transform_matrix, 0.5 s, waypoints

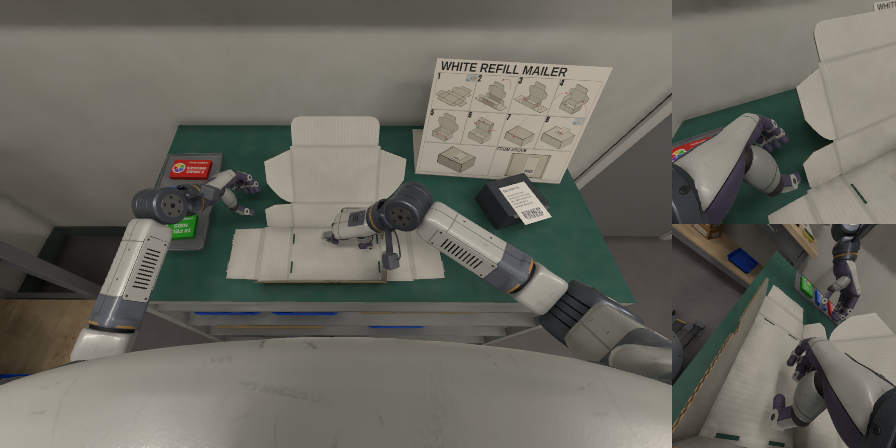R 427 -30 846, 7 -2 -100, 18 98 -1, 30, tips 16 16 107, 16 78 107, 6 44 74, -10 40 66, -22 39 59. L 534 211 884, 8 -50 -86, -99 5 -12, 48, tips 15 -15 124, 21 -78 125, 4 -78 125, -13 -79 121, -28 -81 109. Base. Head 0 60. Camera 116 0 1485, 50 0 -87, 0 -100 0
right matrix: -0.982 0.178 0.066 0.427 0.177 0.984 -0.018 -0.030 -0.068 -0.006 -0.998 0.846; gripper: 0.030; thumb: 0.016 0.016 0.107; index: 0.016 0.078 0.107; middle: 0.006 0.044 0.074; ring: -0.010 0.040 0.066; little: -0.022 0.039 0.059
left matrix: -0.107 -0.991 0.078 0.534 -0.864 0.054 -0.501 0.211 0.493 -0.121 -0.862 0.884; gripper: 0.048; thumb: 0.015 -0.015 0.124; index: 0.021 -0.078 0.125; middle: 0.004 -0.078 0.125; ring: -0.013 -0.079 0.121; little: -0.028 -0.081 0.109
base: 0.000 0.000 0.000
head: 0.001 1.046

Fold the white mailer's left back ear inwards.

right matrix: -0.986 0.138 0.089 0.428 0.137 0.990 -0.016 -0.022 -0.091 -0.003 -0.996 0.809; gripper: 0.029; thumb: 0.016 0.016 0.106; little: -0.021 0.039 0.059
left matrix: -0.098 -0.993 0.063 0.588 -0.846 0.050 -0.531 0.204 0.524 -0.106 -0.845 0.862
